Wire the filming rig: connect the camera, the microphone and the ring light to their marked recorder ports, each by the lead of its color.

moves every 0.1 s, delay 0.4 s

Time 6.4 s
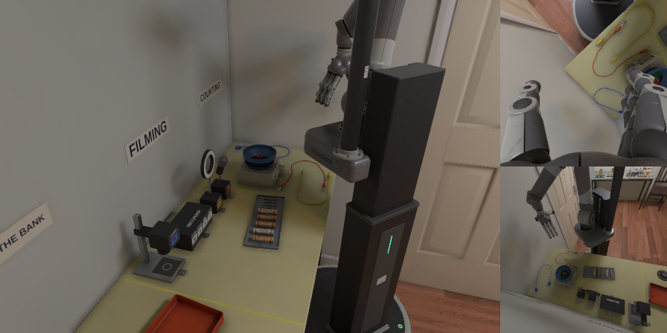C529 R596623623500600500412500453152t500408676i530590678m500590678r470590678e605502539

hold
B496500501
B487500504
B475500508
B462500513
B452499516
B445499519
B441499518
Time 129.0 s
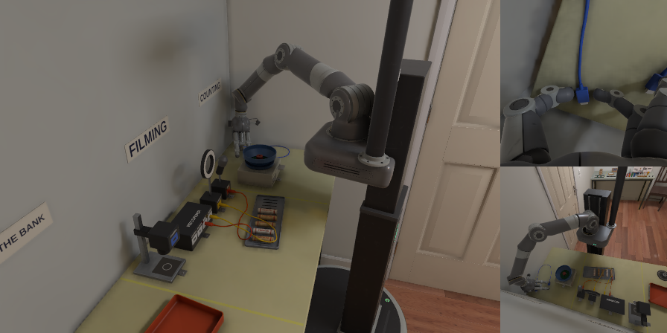C529 R485707671494600494517495402032t500472658i530626656m500527660r470625656e540579615

Rt500499501i500498502
Rt500504501i500497502m500495500
Rt500505501i500498502
Rm500495500
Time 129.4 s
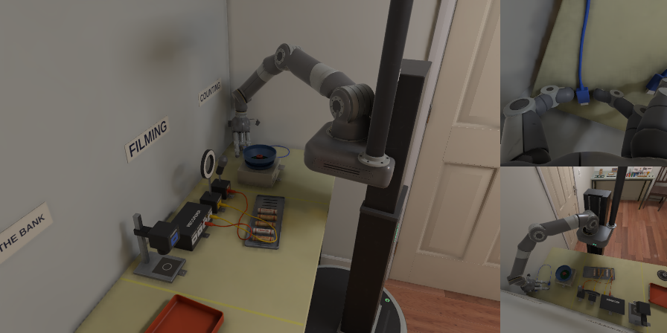C529 R485707672494600494517495402032t500472657i530627655m500527660r470625656e540579615

Rt500503500i500498502m500495500
Rt500503500m500495500
Rm500495500
Rt500499500m500499499
R500504499t500505497i500497503m500489494r500496503
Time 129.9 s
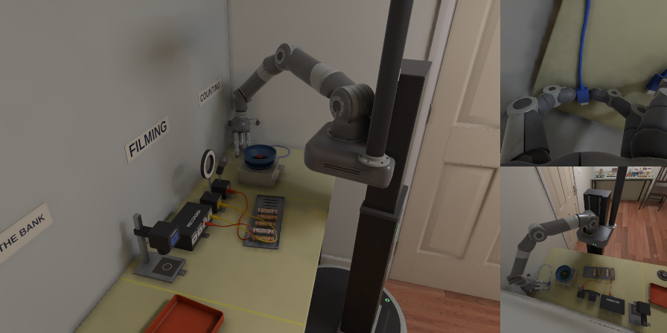C529 R485707672494600494517495402023t500475658i530627655m500522660r470625656e540579615

Rt500512493i500493506m500478487r500493506
Rt500517490i500490509m500472482r500493506
Ri500491508m500474483r500492506
Rt500519491i500492507m500472483r500492506
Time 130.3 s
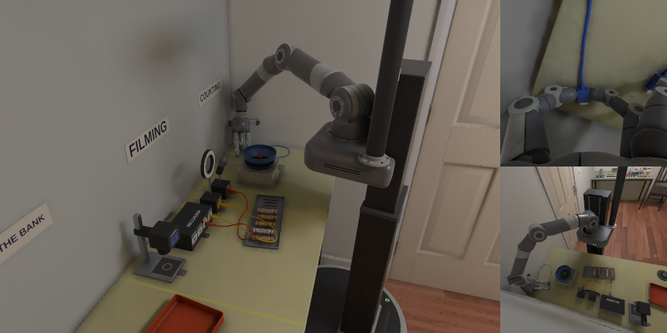C529 R485707672494600494517495402018t500477658i530626656m500519661r470625656e540579615

Ri500490508r500492506
Ri500489509m500472482r500492505
Ri500488510r500492505
Rt500517490i500487510r500492505
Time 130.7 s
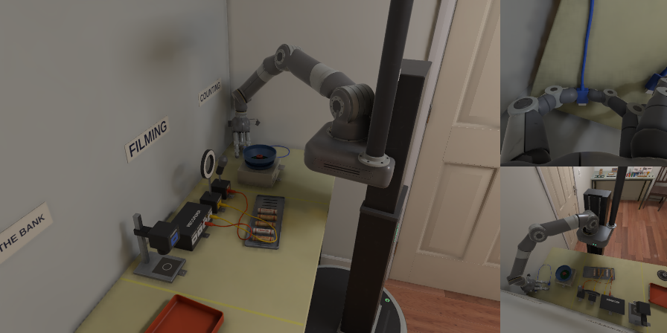C529 R485707671494600493517494402015t500478657i530625657m500516659r470617663e540580615

Rr500492505
Ri500490508r500492504
Ri500492506r500495503
hold
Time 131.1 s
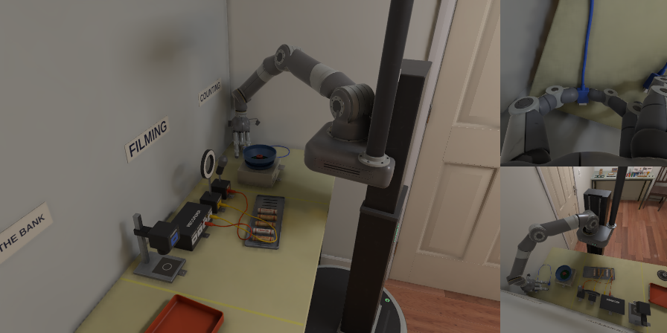C529 R485707671494599492517493402014t500479657i530622659m500517660r470607670e540580615

Rr500494503
R500502502i500492506r500496502
R500492502
R499482502r500495502
R500476501i500492506
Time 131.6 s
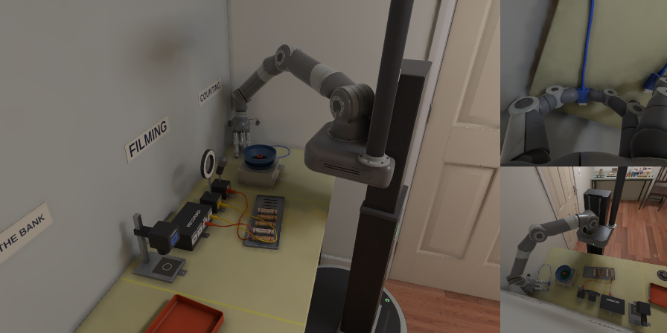C529 R485707671494599491517493402014t500479657i530623658m500517660r470603673e540580616

R500477500i500492505r500497501
R500486500i500492505r500497501
Ri500492505
Ri500492505
